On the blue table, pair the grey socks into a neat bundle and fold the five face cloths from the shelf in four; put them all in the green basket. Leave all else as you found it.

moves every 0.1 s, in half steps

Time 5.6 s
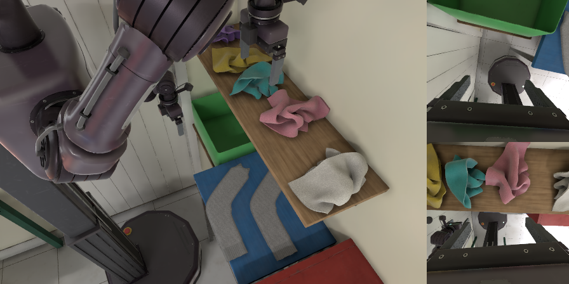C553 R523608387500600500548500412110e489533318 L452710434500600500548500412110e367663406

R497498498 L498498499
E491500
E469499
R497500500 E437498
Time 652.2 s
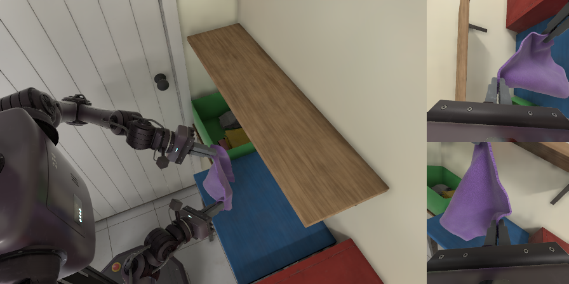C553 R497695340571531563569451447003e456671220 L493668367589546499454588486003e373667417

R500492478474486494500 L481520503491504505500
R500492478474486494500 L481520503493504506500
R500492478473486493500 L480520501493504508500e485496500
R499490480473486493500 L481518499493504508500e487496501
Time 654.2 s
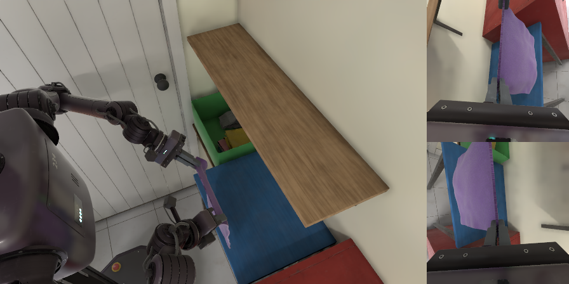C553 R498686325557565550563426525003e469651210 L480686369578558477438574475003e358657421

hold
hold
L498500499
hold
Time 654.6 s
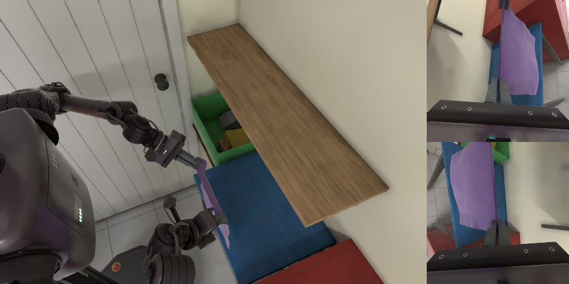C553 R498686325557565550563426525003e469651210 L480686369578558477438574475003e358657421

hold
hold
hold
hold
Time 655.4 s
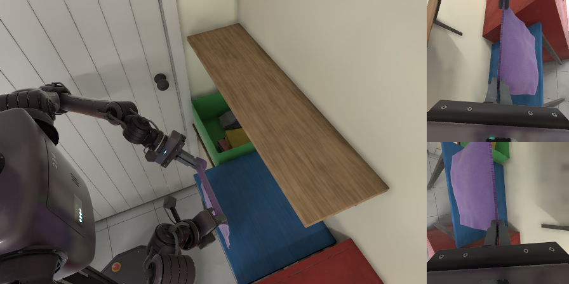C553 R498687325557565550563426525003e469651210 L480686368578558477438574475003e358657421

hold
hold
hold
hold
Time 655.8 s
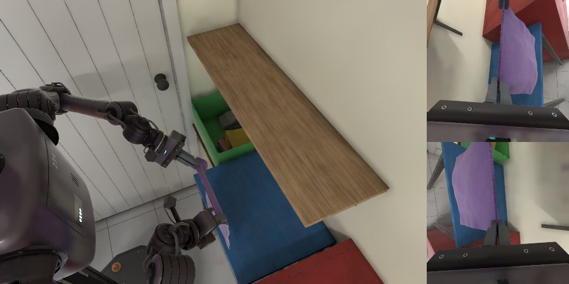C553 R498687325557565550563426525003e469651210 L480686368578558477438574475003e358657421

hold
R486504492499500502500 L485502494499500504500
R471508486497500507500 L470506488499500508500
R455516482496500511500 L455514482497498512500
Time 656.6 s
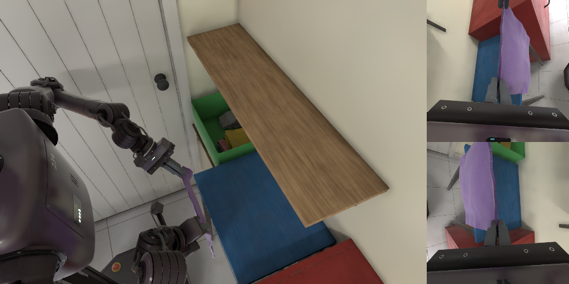C553 R486693320547575547572437528003e467656212 L468692363570567474428563471003e354652422

R480546490496500511500 L481542493497500514500
R484552491496500511500 L483548493497500512500
R486556492496500511500 L485554494496500509500
R485558494496500509500 L487558495496500509500
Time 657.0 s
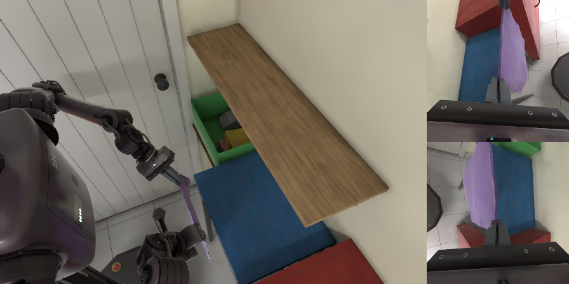C553 R482704319541580544578445530003e464656209 L465703362563572472423556470003e354654420

R487560495496500509500 L488560497496500511500
R491558496496500509500 L490556498496500511500
R493554497496500509500 L493552497496500509500
R499544497497498507500 L498544499498500506500
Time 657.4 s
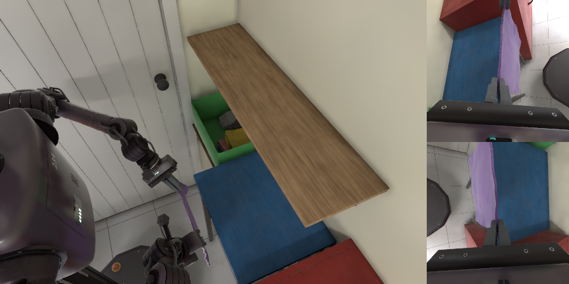C553 R480717318535584541581451532003e462657209 L463716362558576469419549468003e354659417

R506536500 L506536502499500504500
R519532507499500502500 L519532507
R532530511 L532528513
R543526515 L542526519
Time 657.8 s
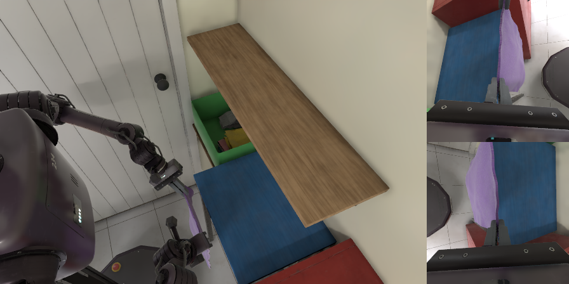C553 R485725320533585540582453532003e462659211 L467723363557576469418547468003e357664414

R550526520 L548526521
R553524519 L551524523
R551522518 L550522520
R547522517 L546520519
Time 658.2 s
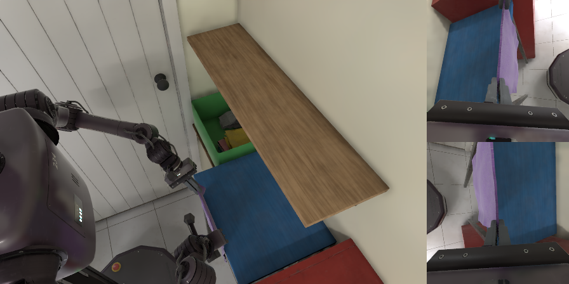C553 R496731325533585541582453533003e465663217 L479729368556576469418547468003e367670412

R545520516 L543520517
R543520515501500498500 L543520517
R543518515 L544518520503500499500
R543518515501500498500 L544518520
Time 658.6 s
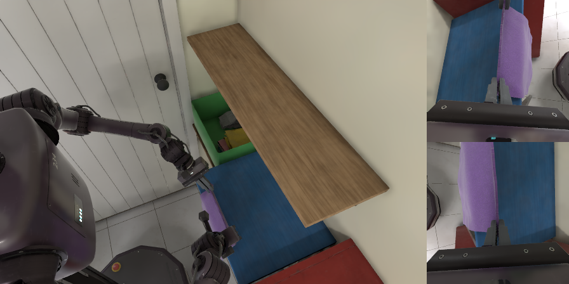C553 R507735328533585541582452532003e467666223 L489734372557576469418548468003e375674410

R545518516 L543518517501500498500
R545518518501500498500e518504531 L542518519
R545516516501500496500 L544516520501498498500
R545516516 L545516518501498496500
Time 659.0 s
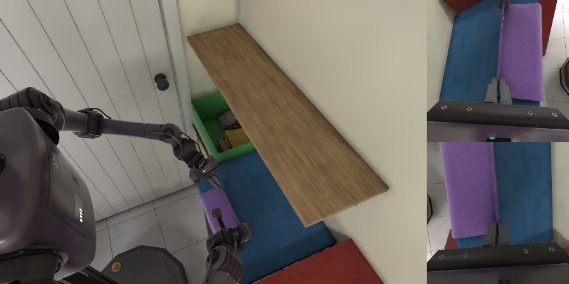C553 R517740333535584542581451532003e470667229 L499738376558576469419549468003e384676408

R545514516501502498500 L543514517
R545514516501502496500 L544514520503500497500
R545512516502500494500 L546512520504500495500
R545512516501500492500 L546512520503500493500
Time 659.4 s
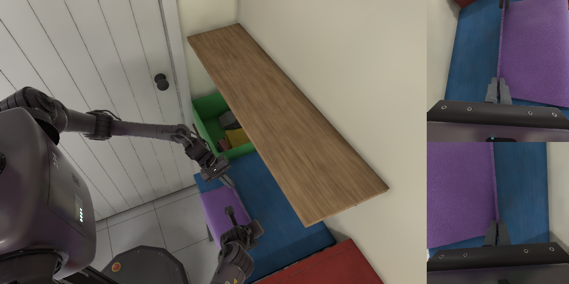C553 R527743337537583543580449531003e473668236 L510742380560575470420552469003e393676406

R547510517501500492500 L545510518503500493500
R543510515503500493500 L542510519502500494500
R538508513502500494500 L536508517502498494500
R527506509501500496500 L528504511502498494500
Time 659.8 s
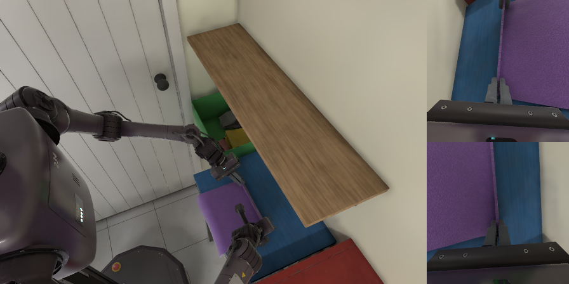C553 R537746341540580544577444530003e475668243 L519744384563572471423556470003e401676404

R517502505501502496500 L516502509503500497500
R508500501
L499498502
hold
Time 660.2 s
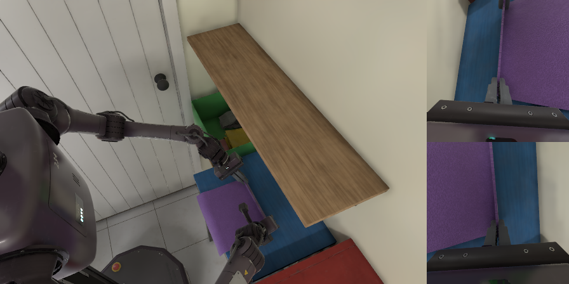C553 R540746342542579544577443529003e476669245 L522745385564571472423557470003e404675403

hold
R499498497
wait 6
R495490496 L494488498
R491478494 L491478496
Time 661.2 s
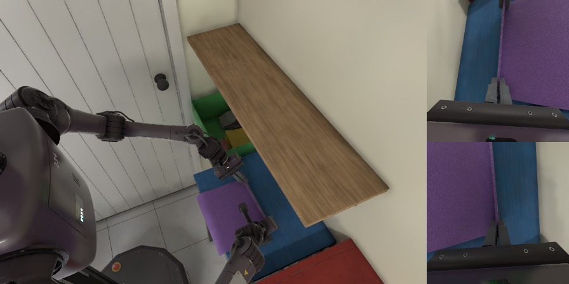C553 R540746341542579544577443529003e476668244 L522744385564571472423557470003e403675403

R486468492499498497500 L483470493
R483464489 L480464490
R478464489 L477464488499498497500
R477466488 L474466490
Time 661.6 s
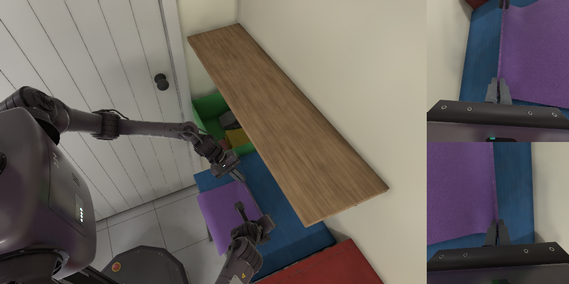C553 R536739340542579544576442530003e475667239 L518737383565571472424557470003e398675406

R474468490 L474468490501500498500
R473470487501500498500 L472470489501500498500
R469472485501500496500 L467474487501500496500
R465472486501500496500 L465472486502500494500
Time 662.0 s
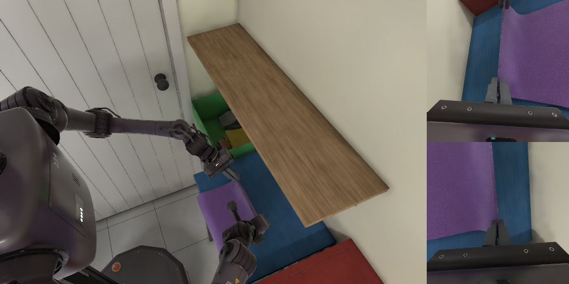C553 R530732337543578545575441530003e474666233 L512731381566570473425559470003e390675408

R463478485501500496500 L465476486e462502502
R463482485502500494500 L463480485501500496500
R463488485 L463488485501500496500
R465494486500500496500e494490478 L465496486502500494500
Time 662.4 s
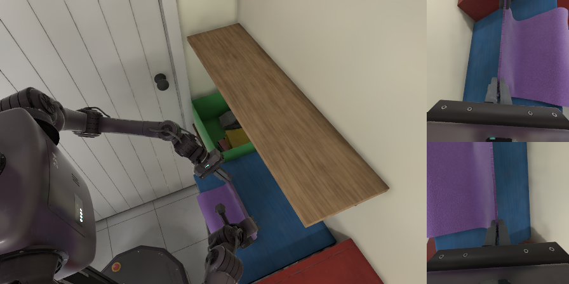C553 R522728334545576546573439529003e471664226 L504727378568569474427561470003e382675409

R465504484500500494500 L463504485502500494500
R463510485502500494500 L461510484502500494500
R461514484502500494500 L463514485502500494500
R464516483502500494500 L462516487502500494500
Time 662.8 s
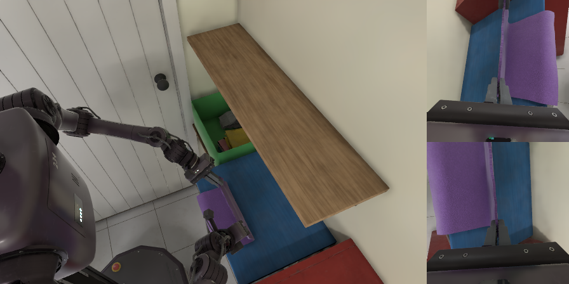C553 R515730331548574547571436529003e468663221 L496729374570566474429564471003e373674409

R465518484502500494500 L465518486502500494500
R465520486502500494500 L465522486502500494500
R467522487502500494500 L467522487502500494500
R470522488503500493500 L468522487502500494500
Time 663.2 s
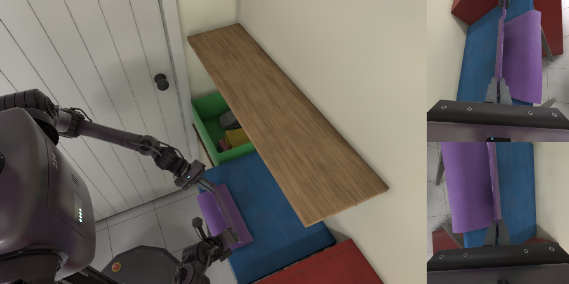C553 R507735328550572548569433528003e465663218 L489734371573564475431567472003e366673408

R472522489503500493500 L470524488503500493500
R472524489503500493500 L471526491503500493500
R472528489503502493500 L473528491503498493500
R475530488503502493500 L474528490503498493500
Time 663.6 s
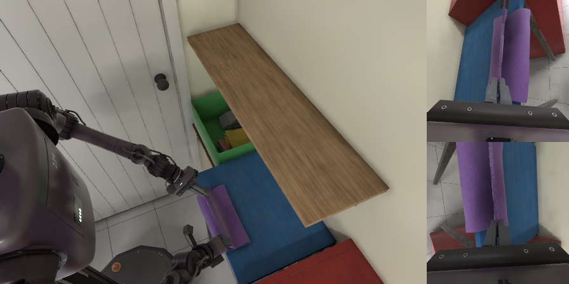C553 R501741326554568549565429526003e462665218 L483740369576561476435571474003e361673406

R477530488500500494500 L476528490502500494500
R481526493502500494500 L480528492502500494500
R487520495502500494500 L487520495
R491514494 L491514496503500497500
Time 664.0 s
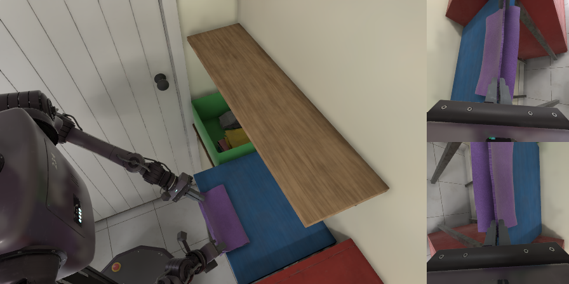C553 R497747324557565550562426525003e459668219 L479746367578558477438574474003e358674403

R494506498 L494506498
hold
hold
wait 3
L499500502
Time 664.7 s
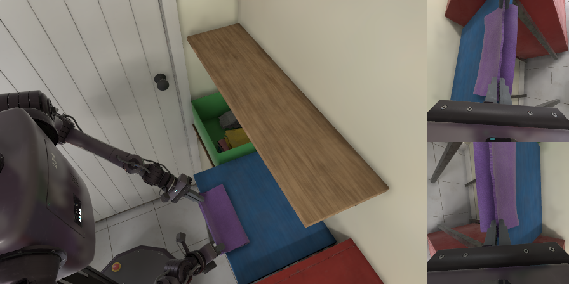C553 R497748324557565550562426525003e459669219 L479747367578558478438575475003e358674403

hold
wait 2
R499498497501500498515 L498498499500500500515
hold
hold
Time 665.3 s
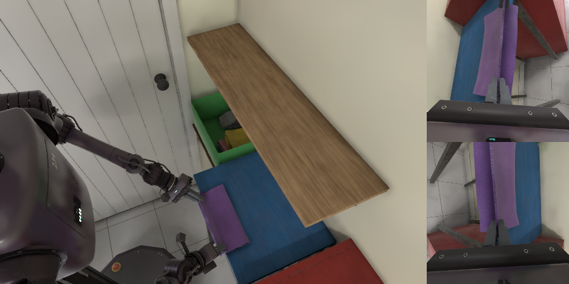C553 R497747324557564551562425525003e459669219 L479747367578558477438574475003e358674403

hold
hold
hold
hold
hold
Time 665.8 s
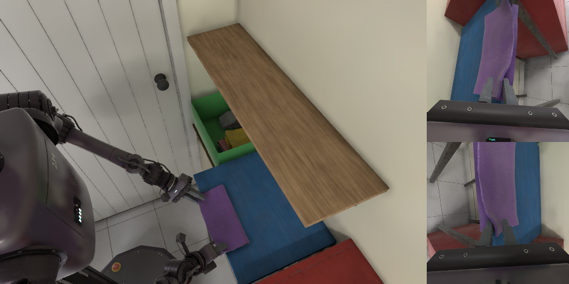C553 R497747324557564550562425525018e459669219 L479747368578558478438574475018e358674403

hold
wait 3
R488496491 L486496499
R477492482499500502500 L472494500
R468490477 L461492501501500498500
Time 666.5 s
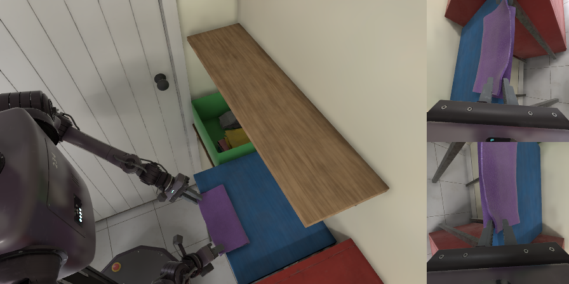C553 R494746321557565550562426525018e458668217 L475746368578558478438575475018e356672403

R467486474501502503500 L457492500
R480486479505508509500e500486483 L470494501501496498500
R497488486507514516500 L484498502503494497500
R506490491509518521500 L493498501506494496500
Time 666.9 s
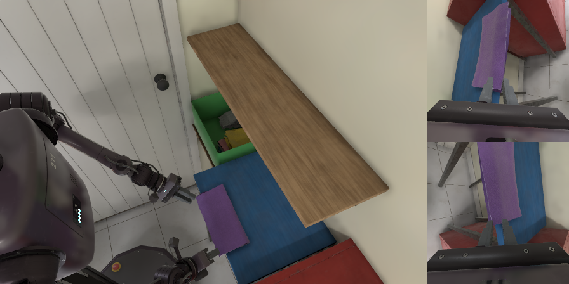C553 R491744317555568549570431518018e458665213 L469745368580557481440576475018e351669404

R505490493510518523500 L494498500506494496500
R503488493510518523500 L494498500506494496500
R504488495511518522500 L494498500506494496500
R506490496511518522500 L494498500506494496500
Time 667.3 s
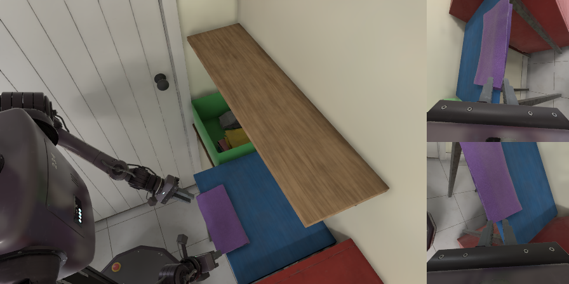C553 R492742316549573547582443502018e458662211 L468745368582555487443579476018e349670402

R508488497510520523500 L494498500506494496500
R508488497510520523500 L496498500506494496500
R508490497510518523500 L497498501504492495500
R509490499510518523500 L497500501504492495500
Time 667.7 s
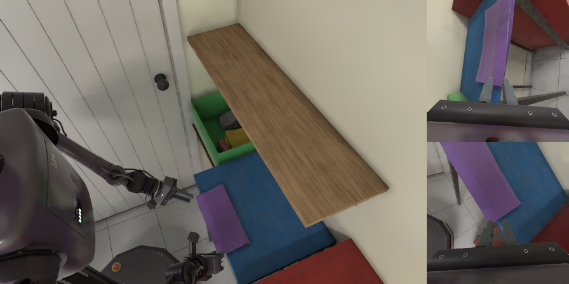C553 R494740316543578546590459485018e458660209 L468745368585553493447581476018e348671399

R509490499510518523500 L496498500506494496500
R509492499510518523500 L496498500506494496500
R510492502510520523500 L497498501506494496500
R509492504512520524500 L497498501506494496500
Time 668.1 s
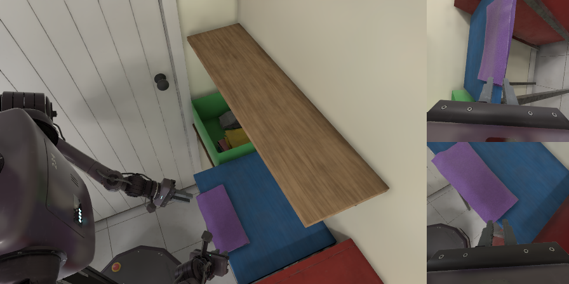C553 R497738316535581547592478469018e459659209 L467745369586551499451584478018e347672395

R509494504511518522500 L496498500506494496500
R510494502511518522500 L496498500506494496500
R509494504510518523500 L496498500506492496500
R507498503508520523500 L496498500506492496500
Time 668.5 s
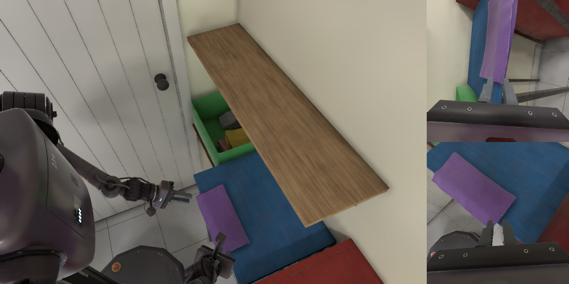C553 R499737317528583549589496455018e460660210 L467744369588548506454586479018e346674392

R507498505504522521500 L495498502506492496500
R509500506501522520500e511510520 L495498502507492494500
R511500504497524518500e514512525 L496498500507492492500
R509500506497524518500e512518529 L496498499507492492500
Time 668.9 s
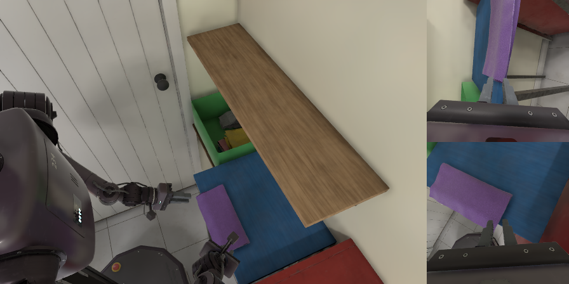C553 R501737318524587544579509440018e461662214 L466744369589543514460589481018e346675387

R508500507495524517500 L494500500507490492500
R508500507494524519500 L494500500507490492500
R510500508494526519500 L496500500509490493500
R506502511494526519500 L496502500509490493500
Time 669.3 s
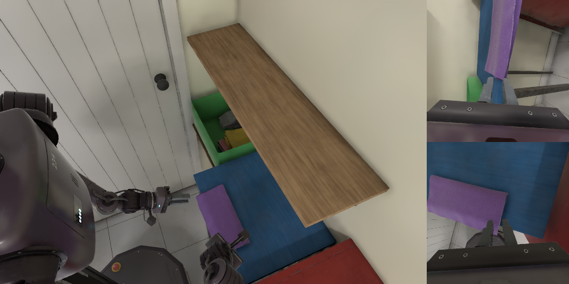C553 R504738320518591537564517425018e464667221 L465744369590537523466593484018e346678381

R508500512495524517500 L494500498507490492500
R508500512495524517500 L494500500507492492500
R507498514495524517500 L494502500509492493500
R506498513497522518500 L496502499509492495500
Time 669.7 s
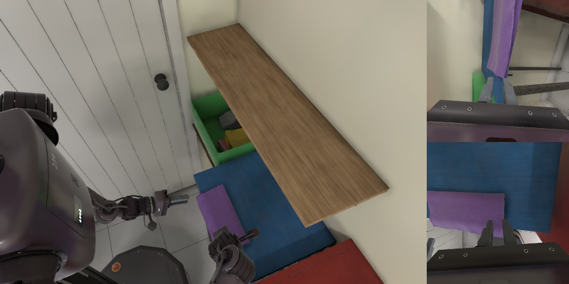C553 R506738323512594531547523414018e467671231 L464745369590531531472595488018e347680375

R506498511496520516500 L496500499507492494500
R503500510497516512500 L496500500504494495500
R503498508500510506500 L496500499503496497500
R501500503499506504500
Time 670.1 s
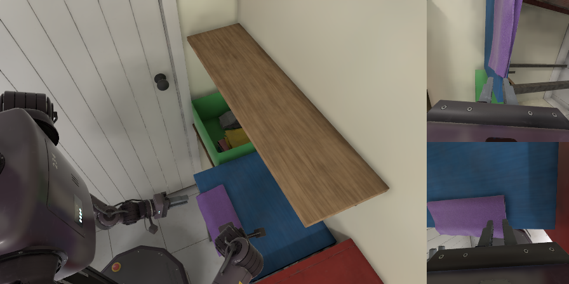C553 R507738324507595529535525410018e468672237 L464745369589527535475596490018e348681371

hold
R498498499
hold
R498500499499500497520
R499504502495500496500
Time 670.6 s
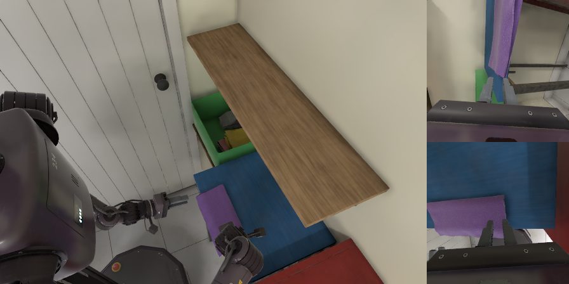C553 R507738324508596527535523409018e469672237 L464745369589527535475596490018e348681371

R499510504493500497500
R498516506489500496500
R498522506485500494500
R499526504489502496500
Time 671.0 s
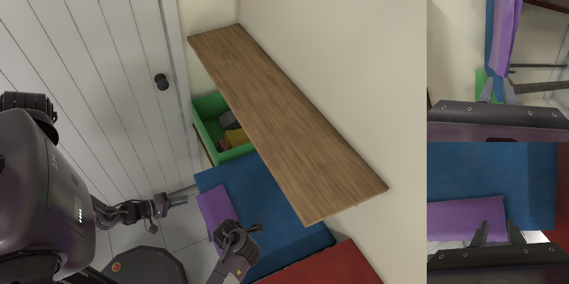C553 R507743326511598519535514407038e470673242 L464745369589527535475596490018e348681371

R497526503494502498500
R496524500496502499500
R497522501
R497516503
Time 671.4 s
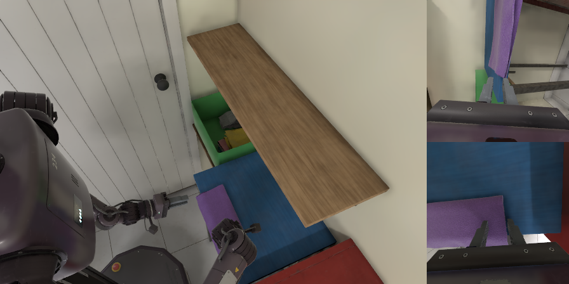C553 R507748326512598516534511407038e469674244 L464745369589527535475596490018e348681371

R497510501499502497500
hold
R498500499500500500500
hold
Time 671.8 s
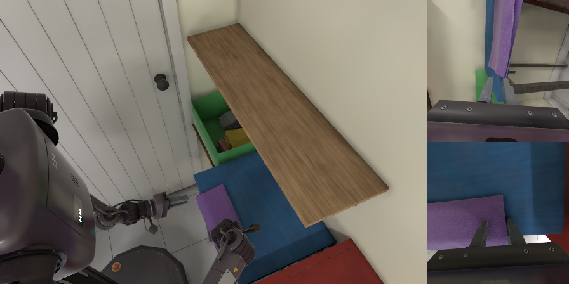C553 R507749326513598516534511406038e469674244 L464745369589527535475596490018e348681371

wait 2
R497500501
R499504502
R500506500
R500506500
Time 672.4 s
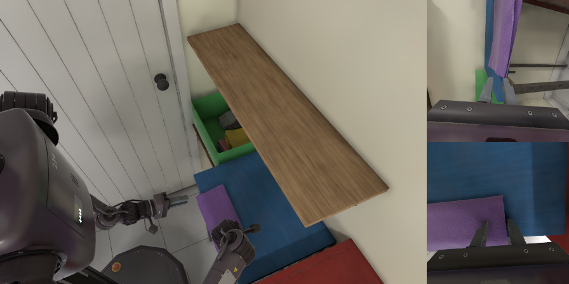C553 R507750326513598516534511407038e469674245 L464745369589527535475596490018e348681371

R498506499
R498504499
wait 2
R500504500
hold
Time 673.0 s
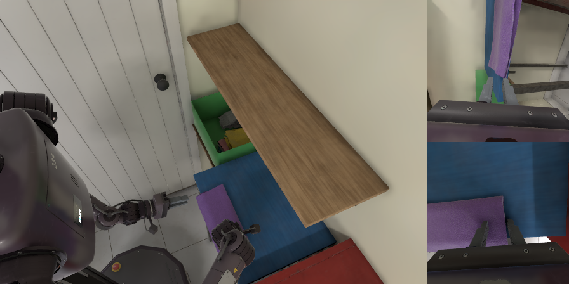C553 R507751326513598516534511407038e469674245 L464745369589527535475596490018e348681371

hold
R498502499500500500490
R498502499500500500490
R500504500500500500490
hold
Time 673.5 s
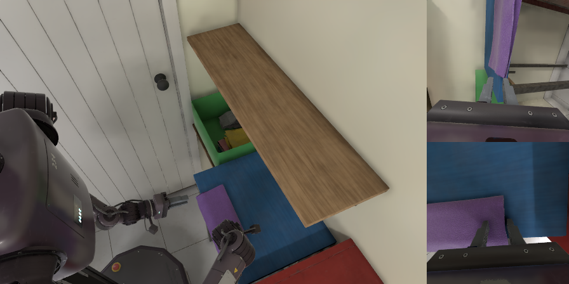C553 R507751327512598517534512407029e469674245 L464745369589527535475596490018e348681371

R499504497498500499490
R499504497498500499490
R499504497498500499490
R497506497498500499490
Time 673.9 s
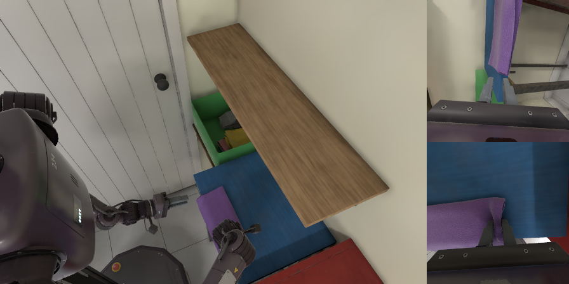C553 R507750327512598517534511407016e469674245 L464745369589527535475596490018e348681371

R496506499498500499492
R496506499500500500493
R494506498500500500494
R494508498500500500495
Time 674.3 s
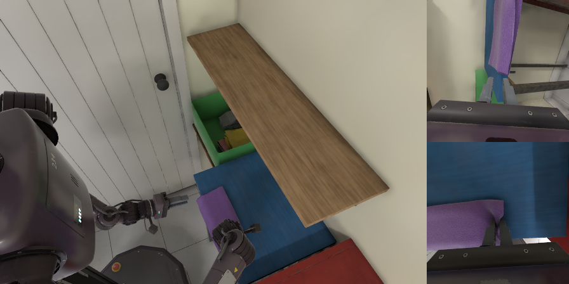C553 R507750327513598517534512407006e469674245 L464745369589527535475596490018e348681371

hold
R496508494497500501500
hold
hold
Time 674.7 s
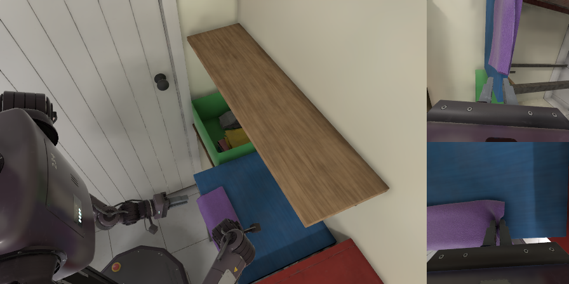C553 R507750327513598517534512407006e469674245 L464745369589527535475596490018e348681371

hold
hold
R494508493
hold
hold
R496506494
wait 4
R496496499
